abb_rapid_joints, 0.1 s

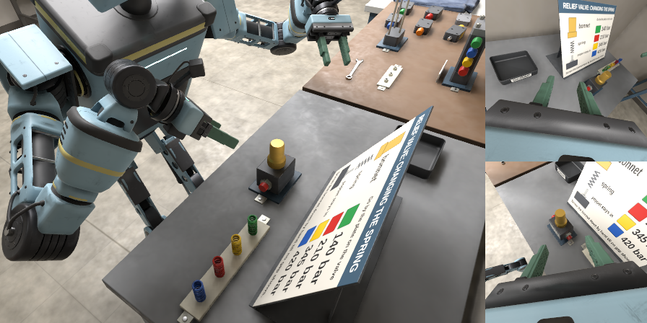R joints 91 33 -37 130 -103 91 5, 442 -67 217, 33 61 -72, 94 -31 17, 70. L joints 44 59 18 129 -92 75 4, 471 321 231, 66 -56 -50, -59 -80 11, 44. Torso joints 390. Base. Camera 837 -422 646, -50 52 -69, 74 67 -4
T_ROB_R: MoveAbsJ [90.5,33.0,-37.1,130.0,-103.4,91.4,5.3], vmax, fine, tool0;
T_ROB_R: g_MoveTo 70.0;
T_ROB_L: MoveAbsJ [43.6,58.6,18.0,129.0,-92.0,75.3,4.3], vmax, fine, tool0;
T_ROB_L: g_MoveTo 44.1;
Set_torso [389.9];
Set_base [0.0,0.0,0.0];

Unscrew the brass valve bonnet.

T_ROB_R: MoveAbsJ [96.7,26.6,-43.8,123.0,-104.1,97.8,9.9], vmax, fine, tool0;
T_ROB_L: MoveAbsJ [51.7,63.0,5.5,129.8,-101.8,74.5,14.9], vmax, fine, tool0;
